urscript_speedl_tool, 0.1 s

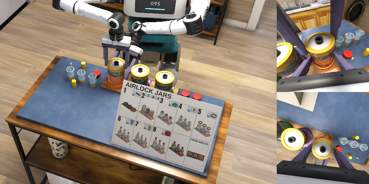R -63 1164 1278, -1 100 0, -98 -1 18, 89. L -57 1240 1287, -40 64 -65, -85 0 53, 89. Base. Camera 1318, 3 73 68, 100 -4 0

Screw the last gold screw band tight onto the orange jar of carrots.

speedl(in_tool([0.000, 0.000, 0.000, -0.01, -0.01, 2.06]), a=5) # right
rq_move(104) # right
speedl(in_tool([0.000, 0.000, 0.000, 0.00, 0.00, 0.00]), a=5) # left
rq_move(103) # left
set_base([0.000, 0.000, 0.00])
